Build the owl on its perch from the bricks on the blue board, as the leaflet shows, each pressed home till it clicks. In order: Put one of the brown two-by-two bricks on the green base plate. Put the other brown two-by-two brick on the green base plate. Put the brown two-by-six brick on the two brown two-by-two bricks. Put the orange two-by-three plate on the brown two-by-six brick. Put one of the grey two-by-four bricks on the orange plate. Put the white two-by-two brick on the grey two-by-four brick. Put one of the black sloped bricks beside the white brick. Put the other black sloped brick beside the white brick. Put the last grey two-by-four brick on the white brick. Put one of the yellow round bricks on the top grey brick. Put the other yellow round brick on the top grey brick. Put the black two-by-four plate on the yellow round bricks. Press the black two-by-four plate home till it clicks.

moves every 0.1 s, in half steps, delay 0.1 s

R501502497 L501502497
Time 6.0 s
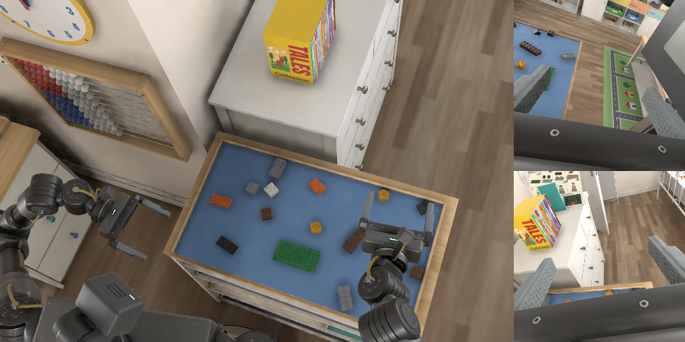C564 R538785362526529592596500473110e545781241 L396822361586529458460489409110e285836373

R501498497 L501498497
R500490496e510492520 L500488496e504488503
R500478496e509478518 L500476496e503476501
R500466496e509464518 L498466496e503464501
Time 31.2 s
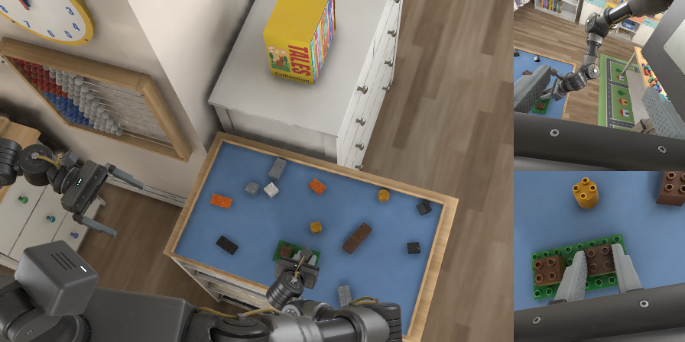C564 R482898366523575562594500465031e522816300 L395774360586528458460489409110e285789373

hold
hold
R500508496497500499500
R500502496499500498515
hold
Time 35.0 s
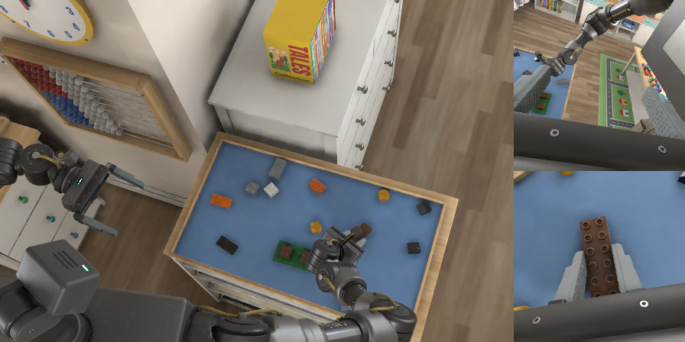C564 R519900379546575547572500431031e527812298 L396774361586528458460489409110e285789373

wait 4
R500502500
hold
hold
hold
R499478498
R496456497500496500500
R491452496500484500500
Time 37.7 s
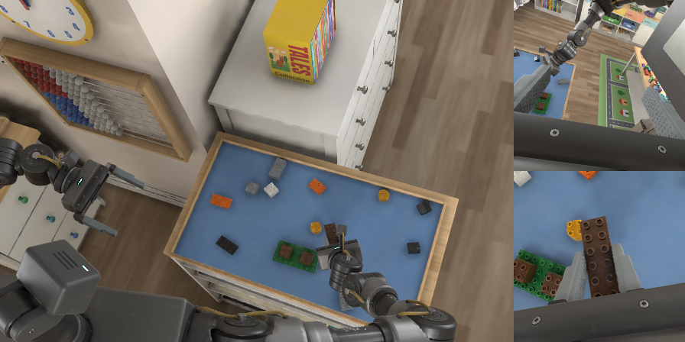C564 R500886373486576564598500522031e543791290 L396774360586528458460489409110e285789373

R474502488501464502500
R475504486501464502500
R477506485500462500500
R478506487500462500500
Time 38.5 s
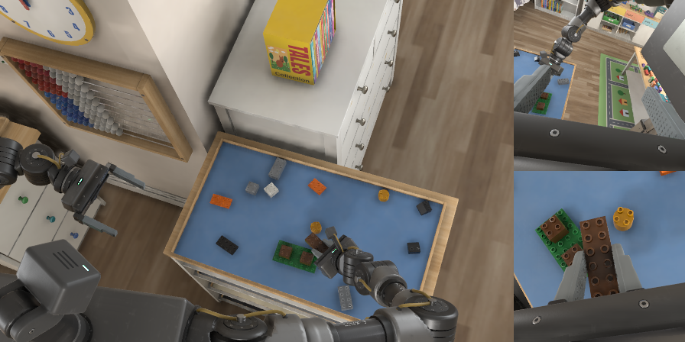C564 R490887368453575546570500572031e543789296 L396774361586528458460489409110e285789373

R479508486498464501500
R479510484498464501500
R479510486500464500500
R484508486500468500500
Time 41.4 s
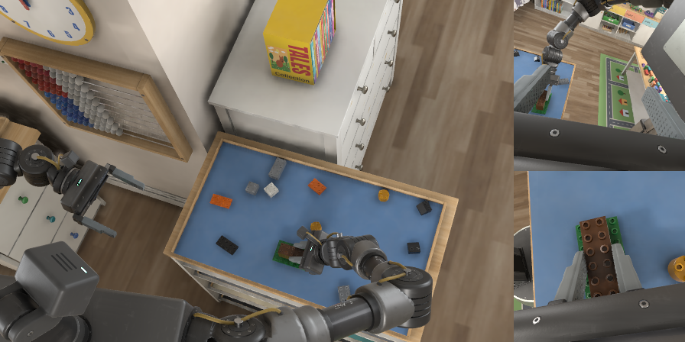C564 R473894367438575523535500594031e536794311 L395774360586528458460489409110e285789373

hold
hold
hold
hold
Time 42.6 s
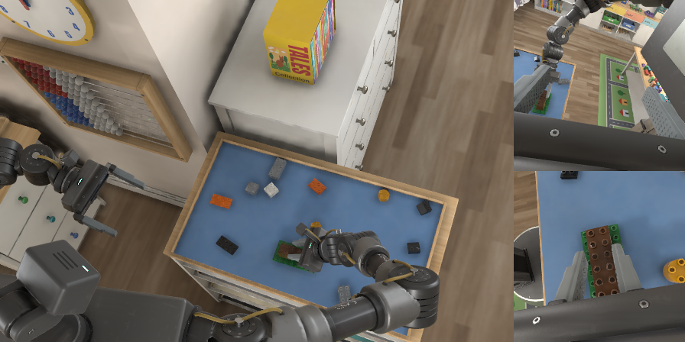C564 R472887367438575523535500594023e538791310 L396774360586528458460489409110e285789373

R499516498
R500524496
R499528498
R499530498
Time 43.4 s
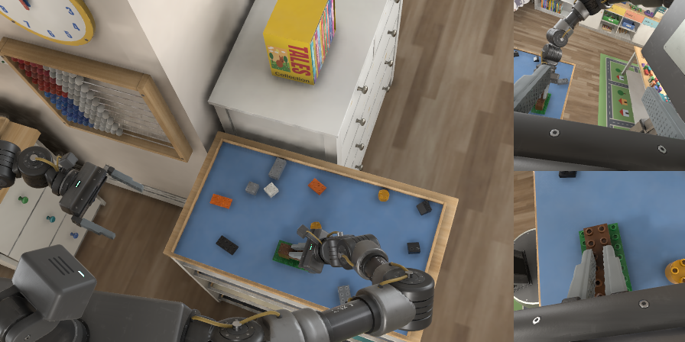C564 R472890367437574524535499594012e537793311 L395774359586528458460489409110e285789373

hold
R499512498
R499488498497502495540
R501476506498508496540
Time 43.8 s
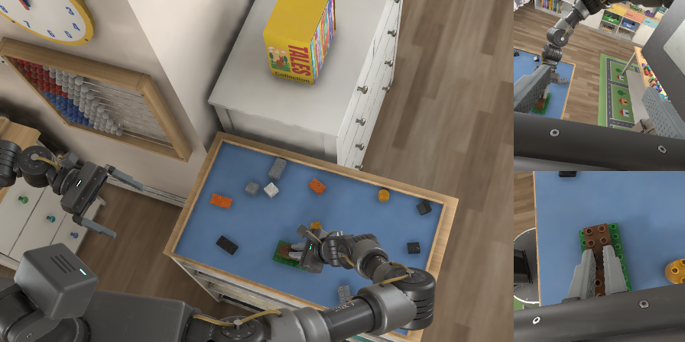C564 R472890367438575523535500594012e538792310 L395775361586528458460489409110e285789373

R505472518499516498540
R507476523500526500540
R509478531502534499540
R512486537500538500500
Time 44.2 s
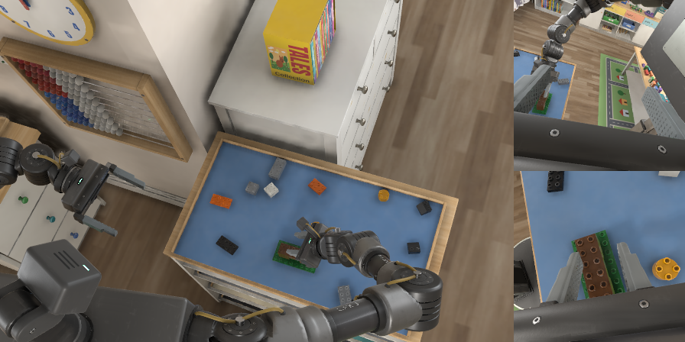C564 R473884373443575533551500586057e539790308 L396774360586528458460489409110e285789373

R513492540500540500500
R513498540501540502500
R513502538503540501500
R512504537502538499500
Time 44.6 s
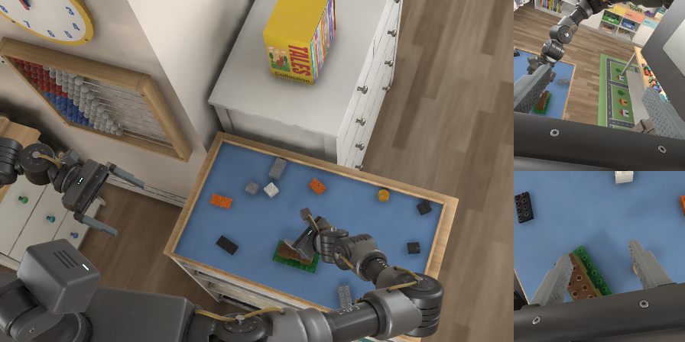C564 R476883381453575546571501571068e539792306 L396774361586528458460489409110e285789373

R511504535502538499500
R513506536502538499500
R513510536502538499500
R513512536500538500500
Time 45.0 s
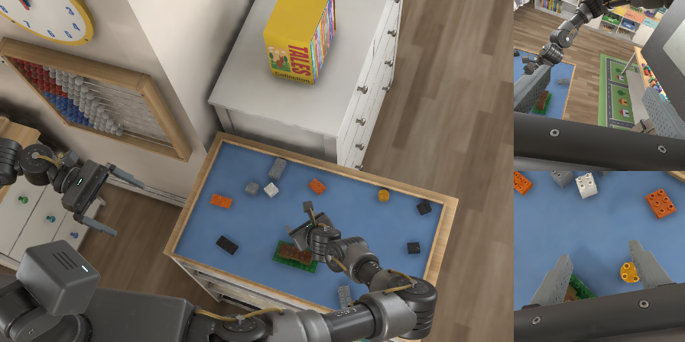C564 R479884390470575559589500546068e536798306 L396774361586528458460489409110e285789373

R515512535500540500500
R515512535502540499500
R514512533502538499500
R514512533502538499500
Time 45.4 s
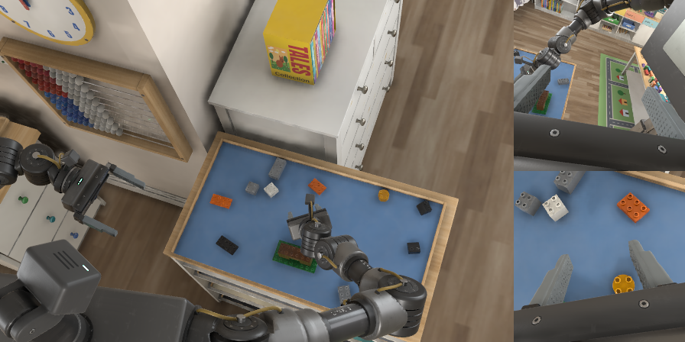C564 R482886397487575565598500519068e531803309 L396774360586528458460489409110e285789373

R514512533502538499500
R514514533502538499500
R514512533502540499500
R514512533500540500500
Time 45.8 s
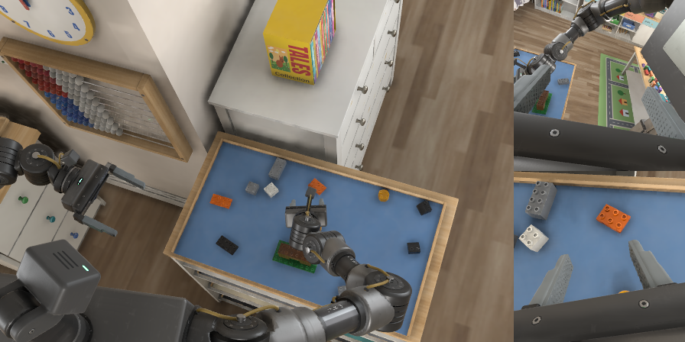C564 R485889405506574567600500491068e523809313 L396774361586528458460489409110e285789373

R513512531500540500500
R515512530502538499500
R515512530502538499500
R515512530502538499500
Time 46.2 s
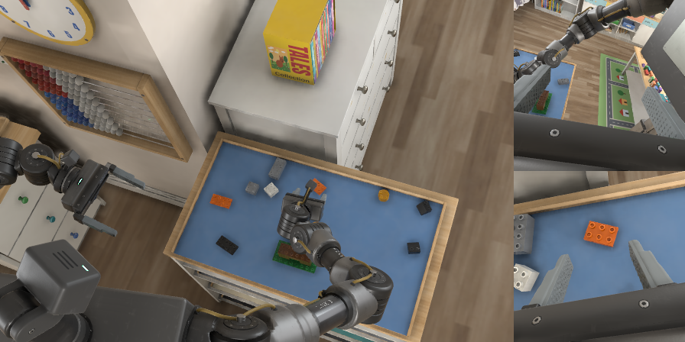C564 R488891411522574564594500467068e517814317 L396774361586528458460489409110e285789373

R513512529502538499500
R513512529501538497500
R512510528499538498500
R513510525500534500500
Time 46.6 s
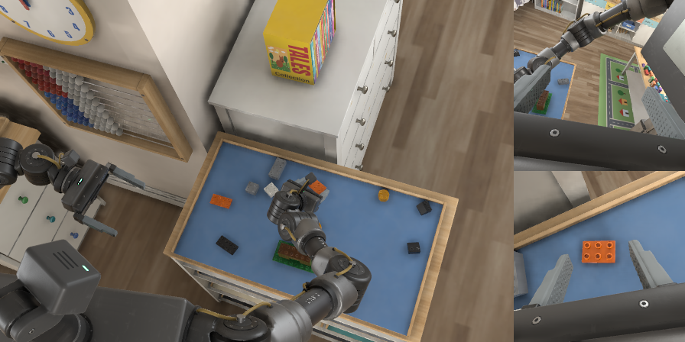C564 R491894419541574554580500439068e502819326 L396774361586529458460489409110e285789373

R510508520500528500500
R507504510502518499500
hold
hold
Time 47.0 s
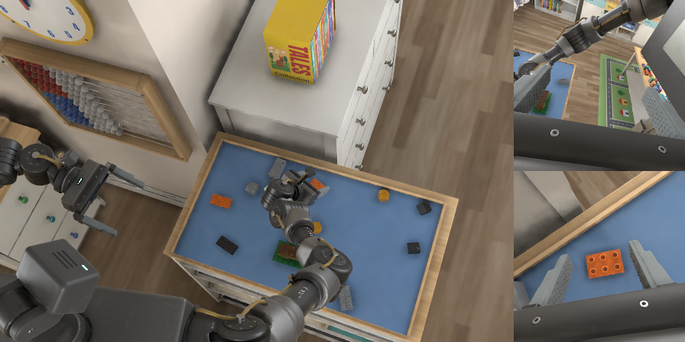C564 R492895422548573548570500429068e495819331 L396774361586528458460489409110e285789373

hold
hold
R499514498
R501526497
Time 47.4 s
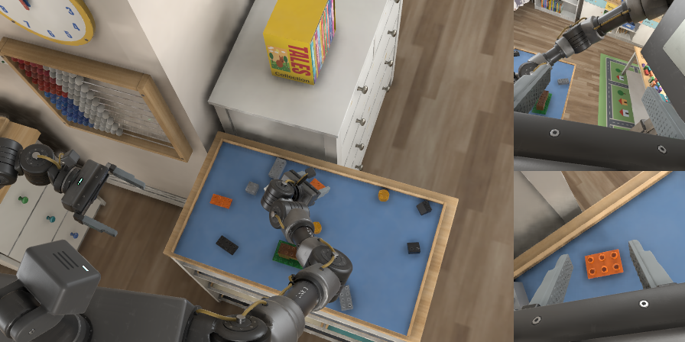C564 R492896422548573548570500429068e495819331 L396774361586528458460489409110e285789373

R500530496500498500500
R500526496
R500516496
hold
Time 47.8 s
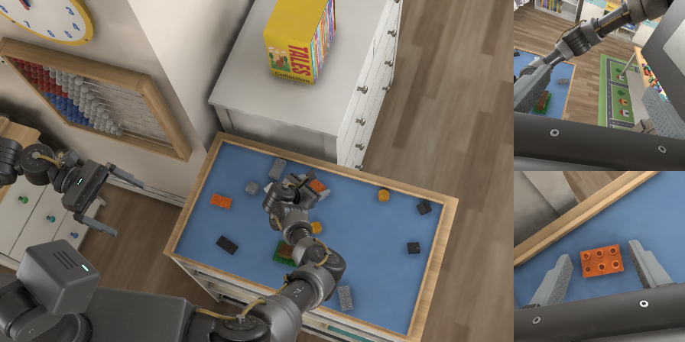C564 R492901422548573548571500430068e492820331 L396774361586528458460489409110e285789373

hold
R501500497500500500460
R501500497500500500460
R501500497500500500460
R501500497500500500460
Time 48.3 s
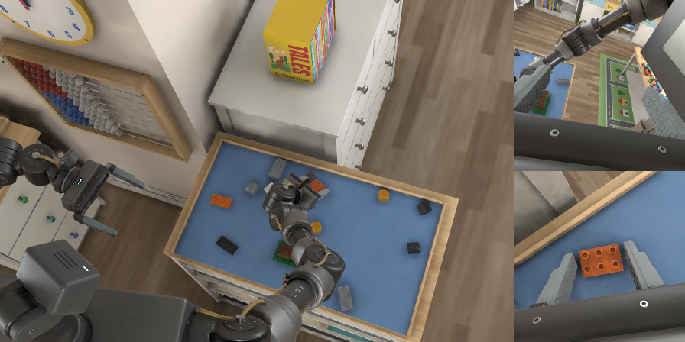C564 R492901422548573548571500430050e492820331 L396774361586528458460489409110e285789373

R501500497500500500490
R501500497500500500490
R501500497500500500490
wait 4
R500476496
R499454494500496500500
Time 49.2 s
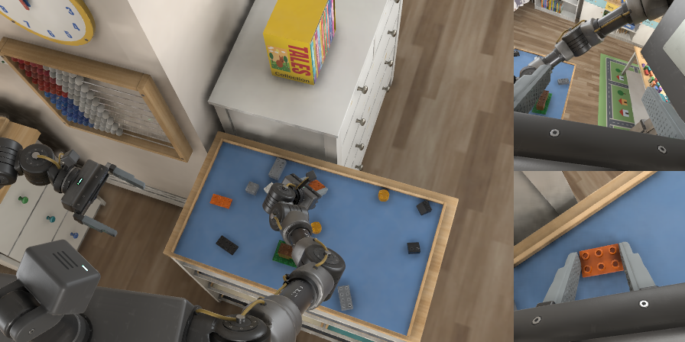C564 R492900421548573548571500430047e493820331 L396774361586528458460489409110e285789373

R497452486500482500500
R492464475500470500500
R489476470500464500500
R489484470500462500500
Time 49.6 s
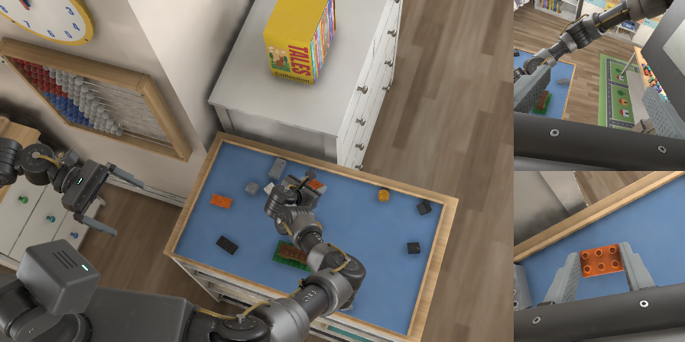C564 R491892418540573555581500441047e503818326 L396774361586528458460489409110e285789373

R488492468500462500500
R487492466501462502500
R486492467501462502500
R487490466500462500500
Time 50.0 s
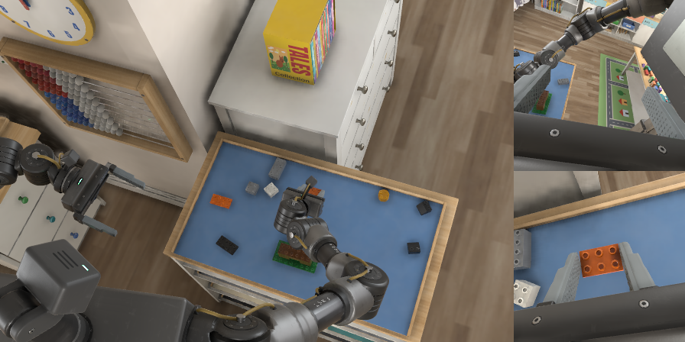C564 R488889411522573564595500468047e517813318 L396774361586528458460489409110e285789373

R487490466500462500500
R487490466501462502500
R487492464501462502500
R487492464500462500500
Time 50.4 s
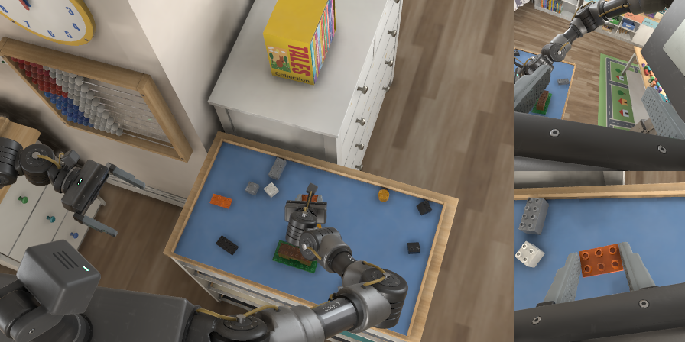C564 R485887404504573568600500495047e526807312 L396774361586528458460489409110e285789373

R487490464500462500500
R487490464500462500500
R488492463500462500500
R486492462501462502500
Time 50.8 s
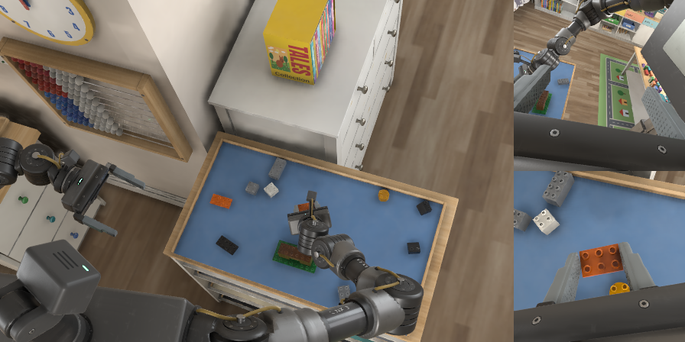C564 R483885398488573567598499519047e531803309 L396774361586528458460489409110e285789373

R487492464501462502500
R487492462500462500500
R489494461500462500500
R487494462498462501500
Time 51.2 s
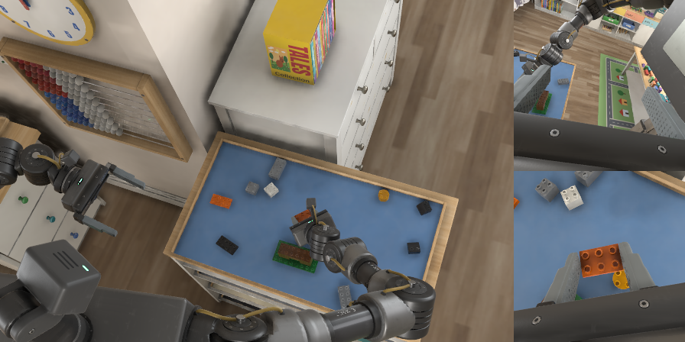C564 R480883389468573560588499548047e537796306 L396774361586528458460489409110e285789373

R488496463498462501500
R489498461500462500500
R489500461501462502500
R488500459500462500500
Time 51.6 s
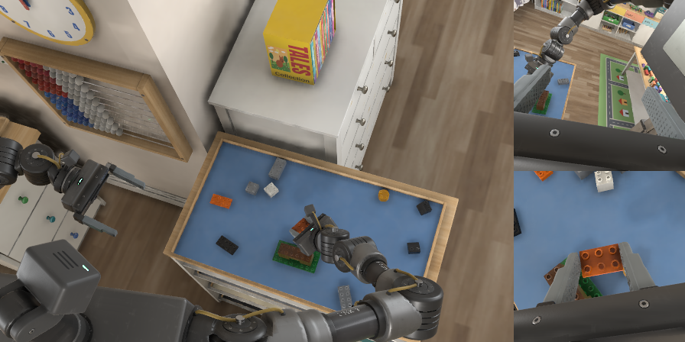C564 R478882383454573550574500568047e539793305 L396774361586528458460489409110e285789373

R488504459500462500500
R489508461500462500500
R489516461498464501500
R490518462500466500500
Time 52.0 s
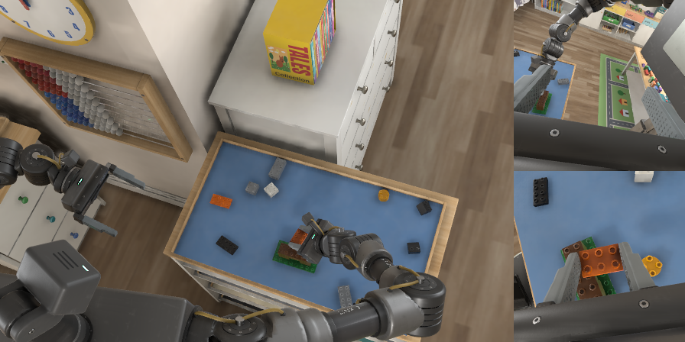C564 R475884374441573534550500587047e540790307 L396774360586528458460489409110e285789373

R492518466500470500500
R495514473500478500500
R497508486500488500500
hold
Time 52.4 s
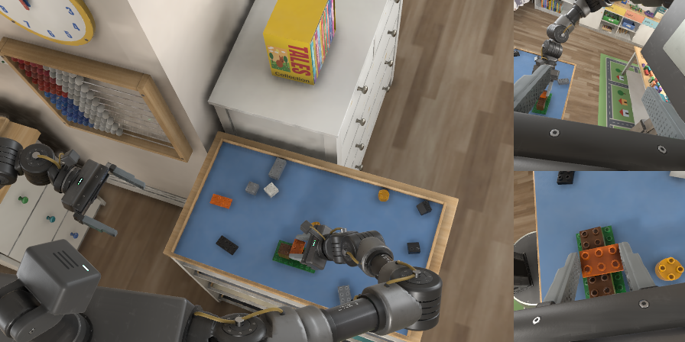C564 R474886369436573524536500593047e539790309 L396774361586528458460489409110e285789373

R499500498
hold
R499502498500500500500
R495504498
R491508500
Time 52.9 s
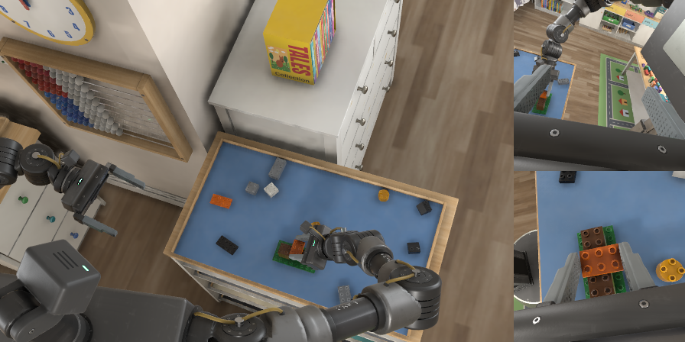C564 R474886369436573524535500594047e539790310 L396774361586528458460489409110e285789373

R493510499
R497510499
R499508498
R499508498
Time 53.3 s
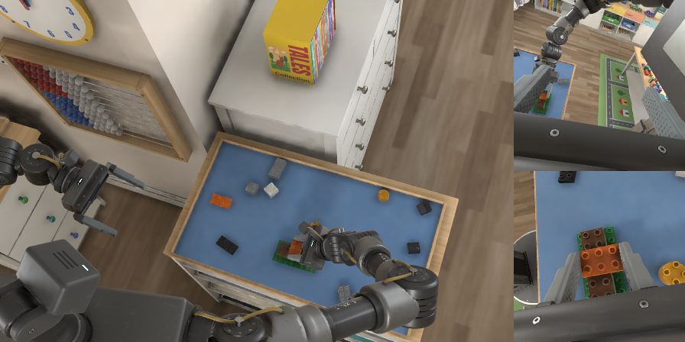C564 R473888369436573524535500594047e538792310 L396774361586528458460489409110e285789373

R501508497
R501510497
R499512498
R499514498499500498500
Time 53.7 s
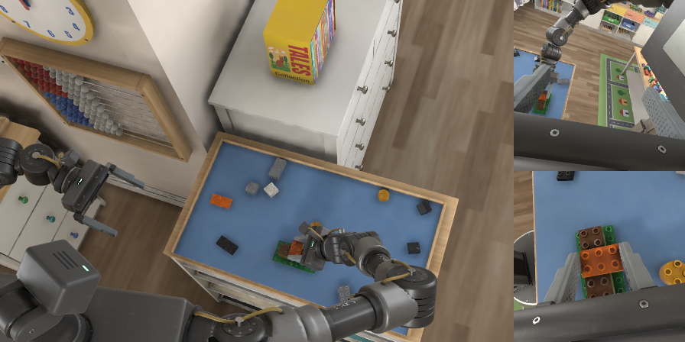C564 R473889369436573524535500594047e537792311 L396774360586528458460489409110e285789373

R499518498
R499520498
R499518498
R498518496498500496500
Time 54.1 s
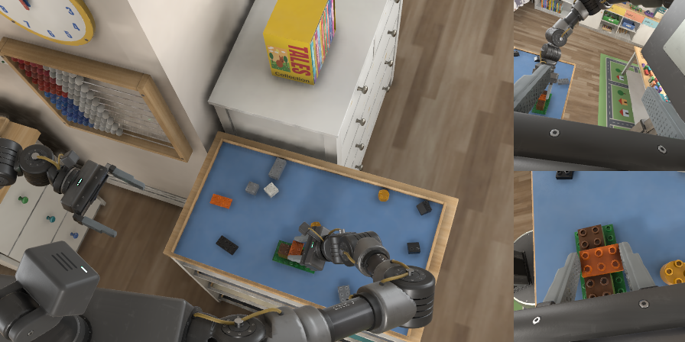C564 R473890369436573524535500594047e537793311 L395774360586528458460489409110e285789373

hold
hold
R498510496500500500500
R500504496500500500515
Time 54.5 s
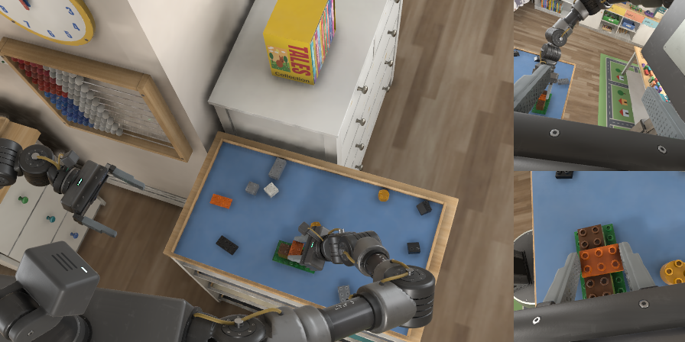C564 R473890369437574524535500594047e537793311 L396774360586528458460489409110e285789373

R499502498
R499502498500500500500
hold
R500500496
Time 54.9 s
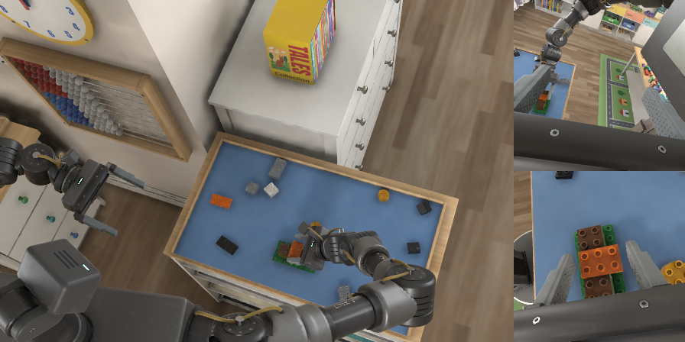C564 R473890369436573523535500594062e537793311 L396774361586528458460489409110e285789373

hold
hold
hold
R505480493500504500490
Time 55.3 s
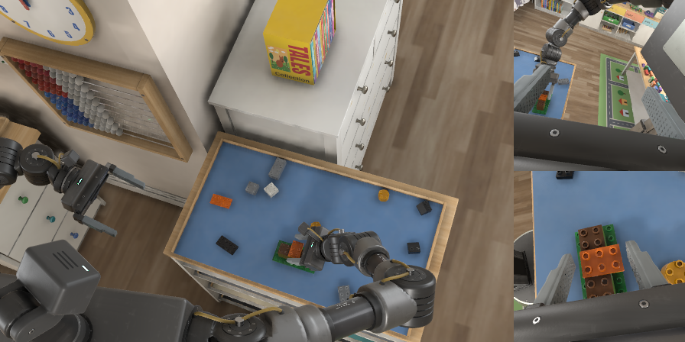C564 R473890369436573524535500594062e537793311 L396774361586528458460489409110e285789373

R512462487500510500500
R521464476500522500500
R530478467500532500500
R537486459499538498500
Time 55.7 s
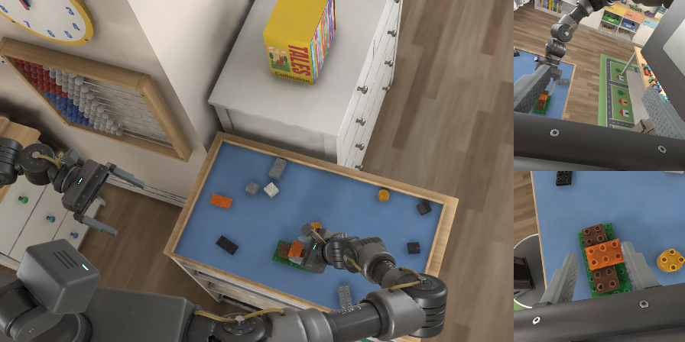C564 R477884365441574532548500588052e542788302 L396774361586528458460489409110e285789373

R540486460499540498500
R540492460499538498500
R540496460500538500500
R540500460502540499500
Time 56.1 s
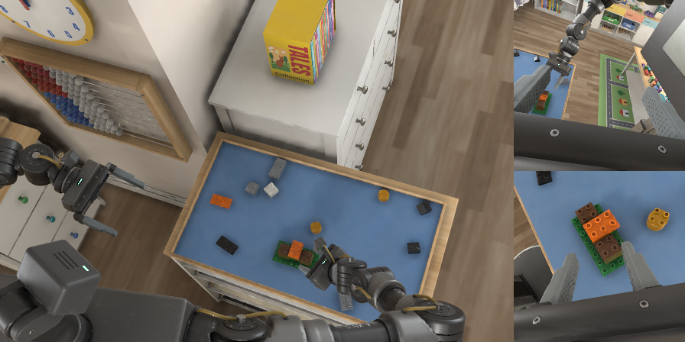C564 R485881357453575546570501571052e547784289 L396774361586528458460489409110e285789373

R539506458499540498500
R539512458499540498500
R541518457500540500500e500502478
R543524456500540500500
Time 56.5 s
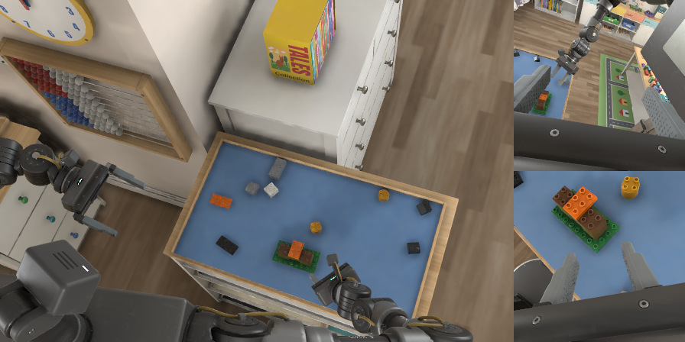C564 R493883350467576556586500551052e548783282 L396774360586528458460489409110e285789373

R544528458499538498500
R541532457499538498500
R538532456499538498500
R531526464500532500500
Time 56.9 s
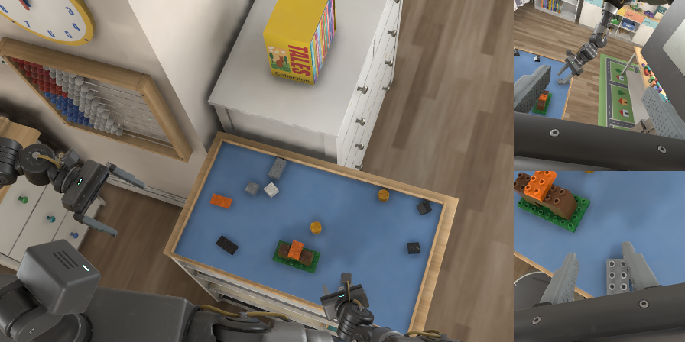C564 R502888341484576563597500525052e547785277 L396774361586528458460489409110e285789373

R524520472500524500500
R514512484500514500500
hold
hold
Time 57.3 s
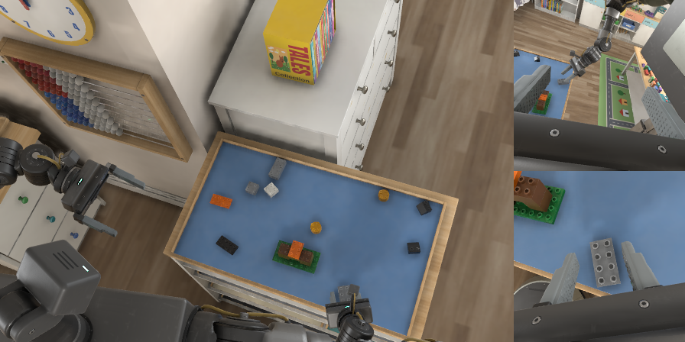C564 R506891337493576564599500510052e545788274 L396774361586528458460489409110e285789373

hold
R499520498
R501538497
R501544497
R504538498499500498500
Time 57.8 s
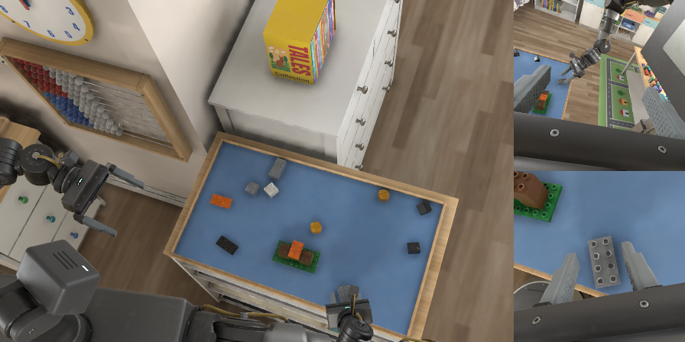C564 R506895337493576564599500511052e544791274 L396774360586528458460489409110e285789373

R502524499
hold
R499502498
R499502498500500500460
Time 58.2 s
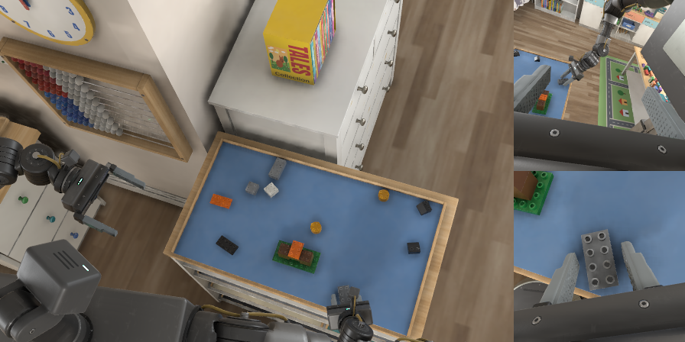C564 R506900337493577564599500511052e542794275 L396774361586528458460489409110e285789373

R499502498500500500460
R499502498500500500460
R499502498500500500460
R499502498500500500466
hold
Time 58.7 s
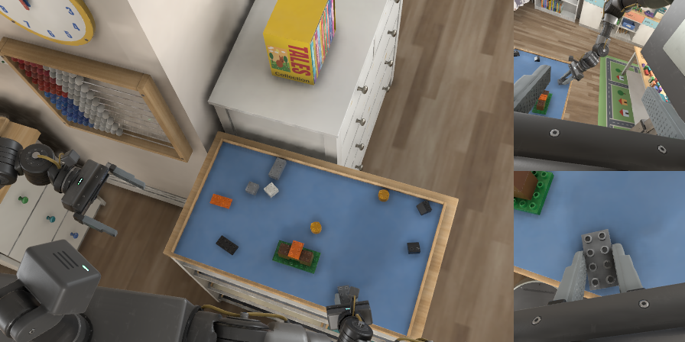C564 R506900337494577563599500511031e542794275 L396774361586528458460489409110e285789373

hold
hold
R499478498
R498456501500496500500
R490450512500484500500
